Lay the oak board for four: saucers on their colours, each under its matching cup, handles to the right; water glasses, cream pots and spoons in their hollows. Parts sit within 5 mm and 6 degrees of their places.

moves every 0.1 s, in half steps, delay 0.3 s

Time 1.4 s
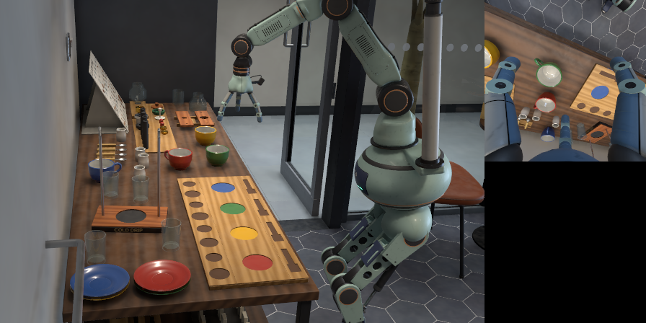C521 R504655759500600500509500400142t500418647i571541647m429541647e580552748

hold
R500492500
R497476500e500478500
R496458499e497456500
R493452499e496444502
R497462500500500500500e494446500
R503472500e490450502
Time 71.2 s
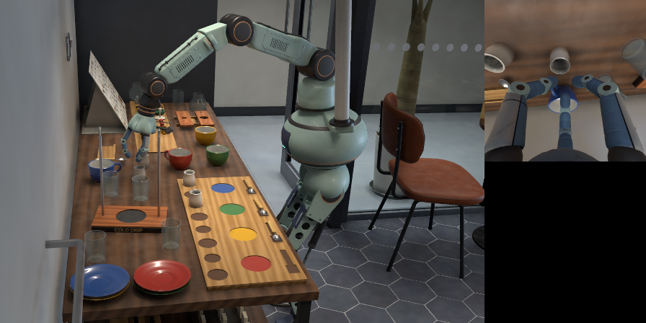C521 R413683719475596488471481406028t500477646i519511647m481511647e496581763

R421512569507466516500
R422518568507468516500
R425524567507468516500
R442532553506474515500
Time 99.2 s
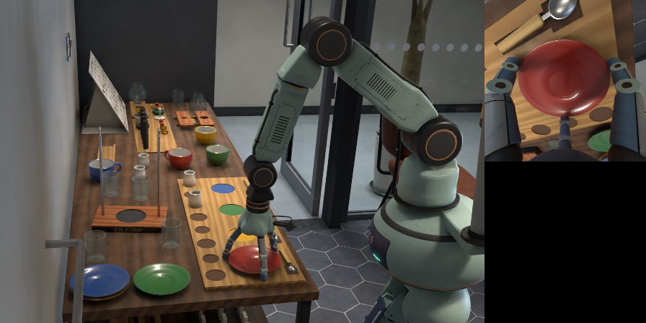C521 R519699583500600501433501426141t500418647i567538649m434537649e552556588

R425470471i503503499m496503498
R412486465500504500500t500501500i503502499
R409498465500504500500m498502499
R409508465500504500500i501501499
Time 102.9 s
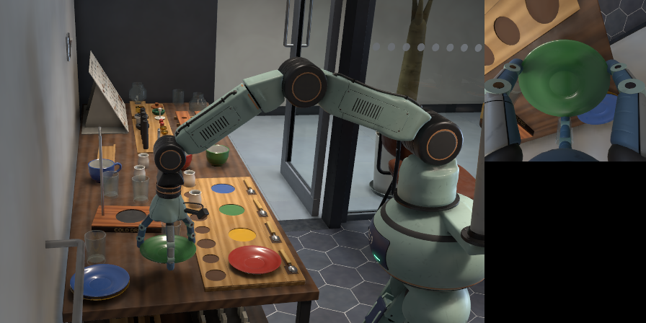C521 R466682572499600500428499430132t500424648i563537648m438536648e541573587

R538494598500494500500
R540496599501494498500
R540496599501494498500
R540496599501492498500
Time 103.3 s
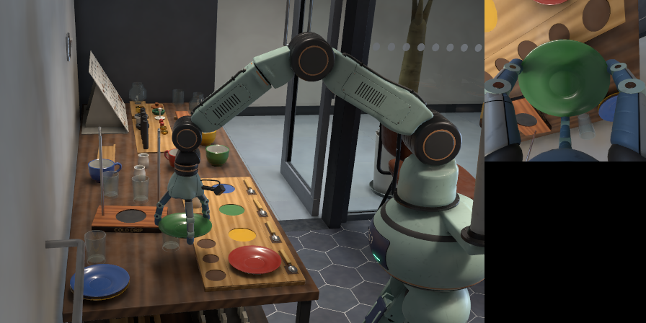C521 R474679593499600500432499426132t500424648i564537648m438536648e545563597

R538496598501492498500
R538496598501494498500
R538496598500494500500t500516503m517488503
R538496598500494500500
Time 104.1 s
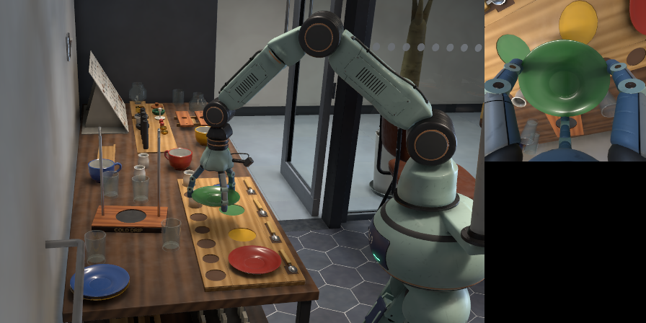C521 R492678637499600500441499420132t500424648i563536648m437535648e553556619

R526562569500496500500
R516568543501496498500
R507562519i483486503
R503536505
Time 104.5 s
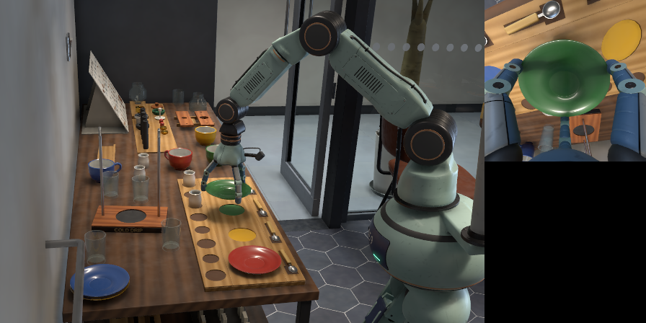C521 R500685657499600500445499417132t500424648i563536648m437535648e553561630

R502510501502500501500
hold
hold
R501506498
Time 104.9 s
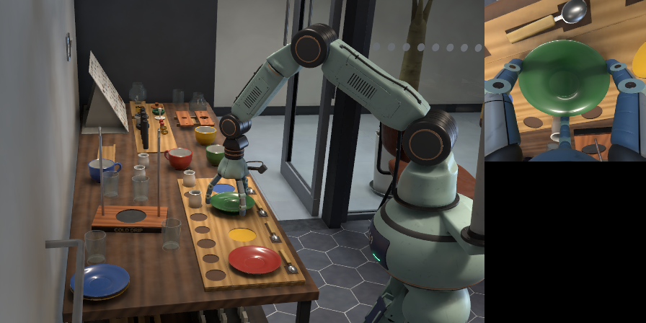C521 R501696661500600500446500416132t500424648i564536648m437535648e551567633

R501512498
R501512498
R500510500
R500506500
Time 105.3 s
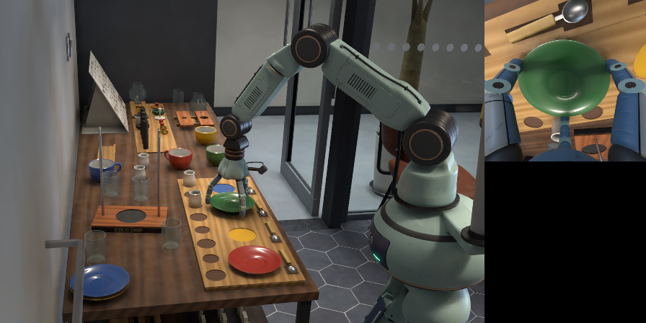C521 R502697661499600500446500416132t500424648i564536648m437535648e550568633

R500502500
R500500500
hold
hold
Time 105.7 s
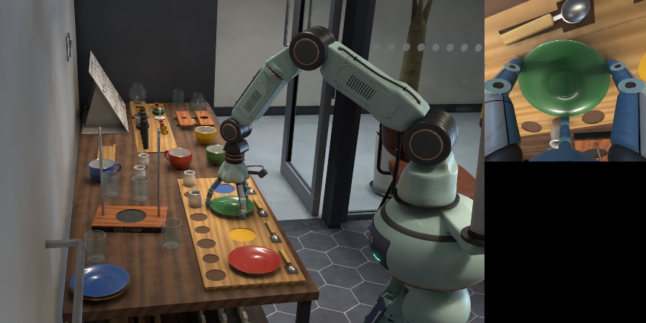C521 R502699661499600500446500416132t500424648i564536648m437535648e550569634

R500500500t500508502i491493502m508494502
Rt500499500i500500501m500500501
Rt500498500i502501500m498501500
Rt500496500i503502500m497502500
Rt500497500
hold
Rt500499500i502501500m498502500
Ri502502499m497502499
R497486495i502502499m497502499
R490460487502504501500t500500499
R477442468500510506500t500512499i491495499m508496499
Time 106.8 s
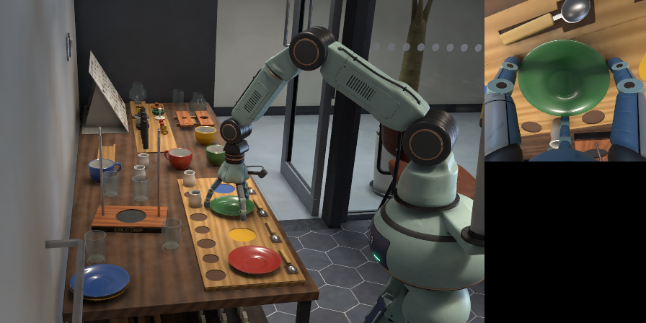C521 R502699661499600501446500416142t500418647i569539648m432539648e550569634

R461440444499516510500m509495499
R445448425498522512500t500511500i491495500m508496499
R439464417497526513500t500508500i491495500m508495499
R434474413496526515500t500506500i490494500m510495500
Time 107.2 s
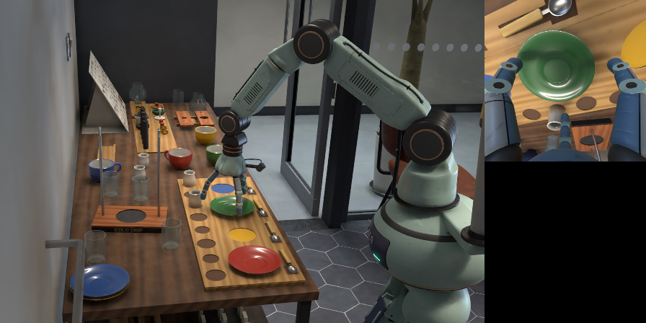C521 R496688654495600501440498420128t500428647i562536647m437536647e552561627

R432480414496526515500t500505500i491495500m510495500
R432482416496526515500t500505500i491495500m510494500
R429484417494526516500t500507500i490494500m510494500
R426484420493526515500t500508500m508495500
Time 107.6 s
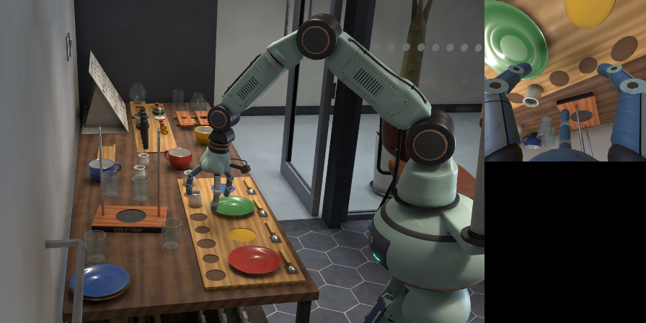C521 R482681635485599501426490434107t500436647i552530647m448530647e551559617

R423484424493526515500t500508500i496498500m504498500
R419484426491524516500t500508500i497499500m503499500
R417484428491524516500t500497500
R415484433491526516500t500501500i492495499m508495499
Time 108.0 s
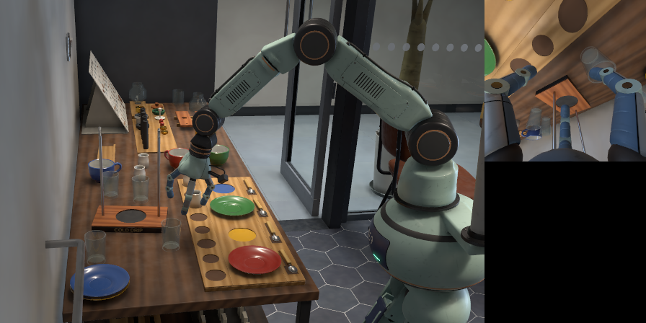C521 R465677617475597501416478450086t500445647i543525647m457525647e547561608

R412486436490524515500t500504500i500499500m500499500
R411486438490524515500t500504500m499500500
R411488438489524517500t500505500i503502500
R411490438489524517500
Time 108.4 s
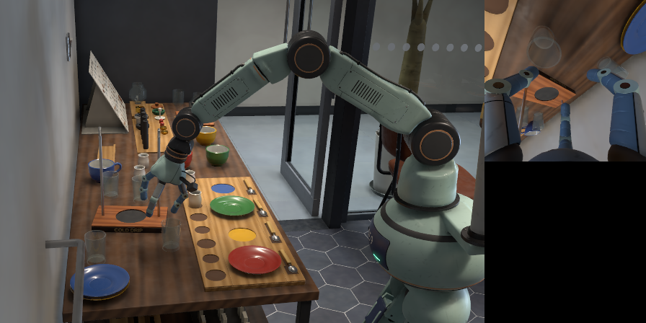C521 R446674602464593500411466469077t500448647i538522646m462522646e542569600

R410496440487524515500
R419508447488520514500
R437524460491516514500
R461524475494510510500
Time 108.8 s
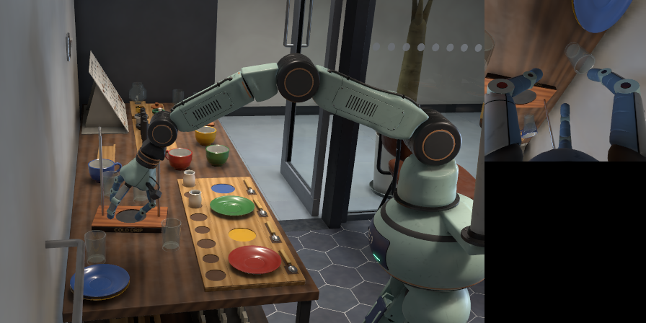C521 R426671588454589500412455489078t500453647i541524647m460523647e535585594

R484512491
hold
R500500500500500500500
hold
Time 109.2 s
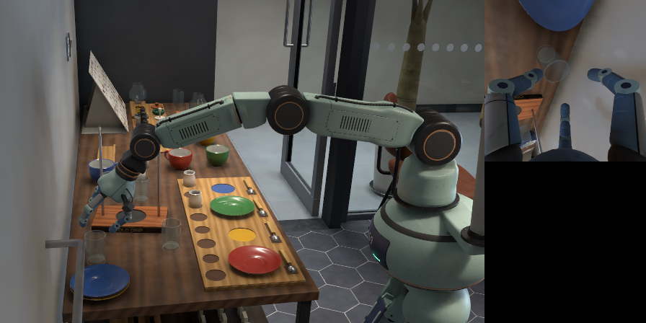C521 R416675582449586500414449499078t500453647i541524647m459523647e532599590

R500502500
R499514502
R500540503499500502500
R502560501
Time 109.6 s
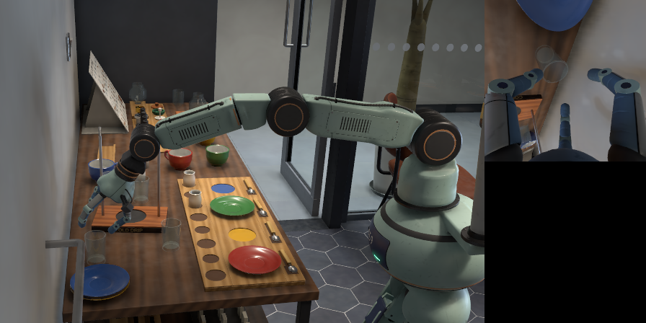C521 R416675582449586500414449499078t500453647i541524647m459523647e532600590

R500564500
R498552499t500512500i490494500m510494500
R500532500
R500516500t500513500i490494500m511494500
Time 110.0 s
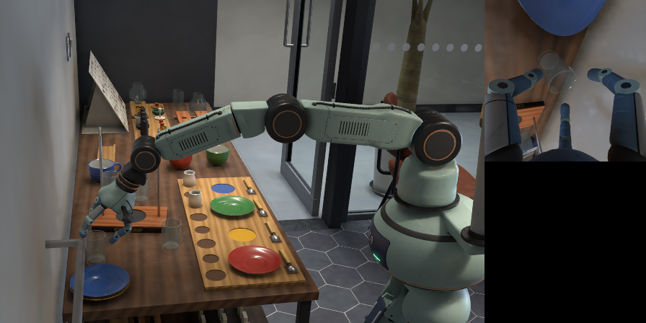C521 R416686582449586499414449499078t500453647i541524647m459523647e531607591

Rt500506500i490494500m510494500
Rt500502499i497498499m503499499
R500500500t500505497i494496497m506496497
Rt500507498i493497497m507496497
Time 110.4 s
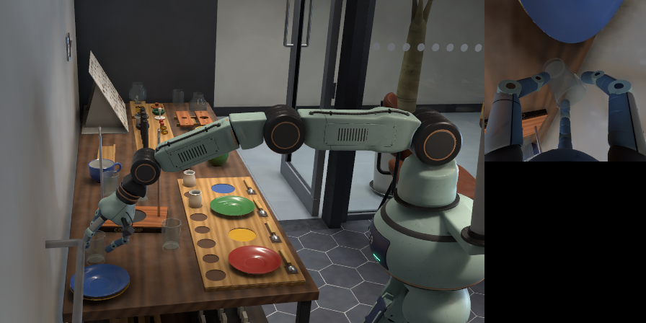C521 R416691582448586499414448499054t500466647i531518647m470518647e531611591

Rt500511498i488494497m512493497
Rt500511498i488494497m513493497
Rt500511497i487492496m514492496
Rt500512497i486492496m515491495
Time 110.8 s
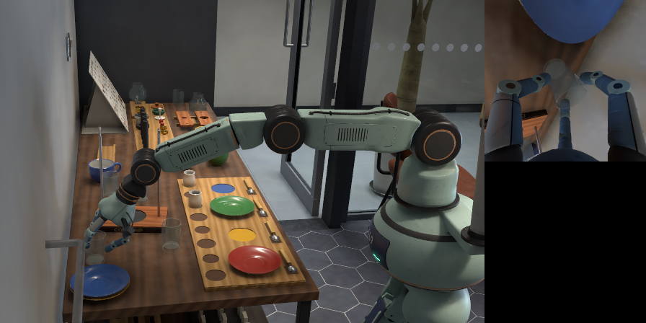C521 R416691582448586499414448499052t500467646i530517646m470517646e531611591

Rt500512496i484491495m516490494
Rt500513496m517490494
Ri483490494m518489493
hold
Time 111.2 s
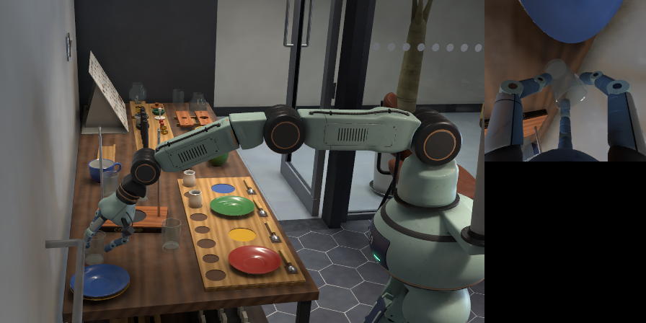C521 R416691582448586499414448499051t500468647i529517646m471517646e531611591

hold
R504470501
R510438503500498500500
R528416510500494500500i482493494m518491493
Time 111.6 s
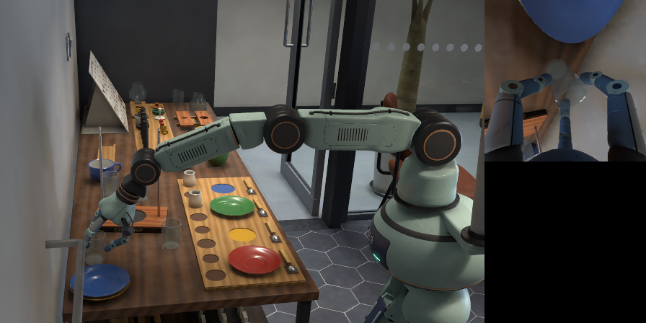C521 R416691582448586499414448499050t500468647i529517646m471517646e531611591

R551414520501492498500
R573426528501490496500
R591448532501488496500
R599470534501486496500
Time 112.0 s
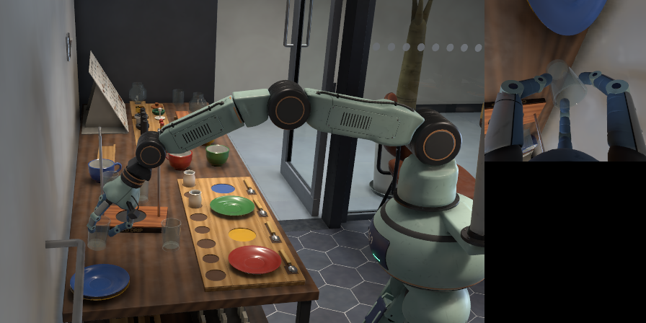C521 R423675584448586498415448496049t500469646i529516646m471516646e535587592

R602484537501486496500
R604492538501486496500
R604494538501486496500
R604496538501486496500
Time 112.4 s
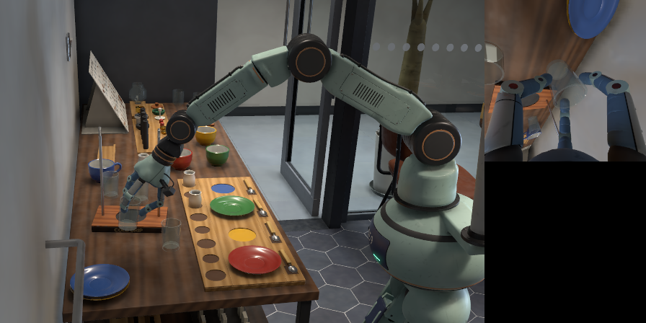C521 R444667592450587493414450487049t500469646i529516646m471516646e546563597

R603500540500486494500
R601512538500486494500i482494494m519492493
R594524535500488497500
R582542530500490497500
